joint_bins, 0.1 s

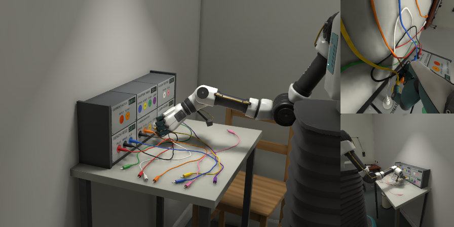R joints 20 13 81 37 -50 -115, 628 -301 48, 81 -34 -49, 22 93 -28, 1, tips 18 34 106, 19 57 108, 7 45 63, -11 43 56, -22 42 51. Torso joints 439. Base. Camera 341 1275 621, 14 -94 -30, -99 -16 2

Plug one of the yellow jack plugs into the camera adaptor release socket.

129 127 126 127 129 128 0 128 128 128 128 128 128 128 128 128 128 128 128 128 128 128 128 128 128 128
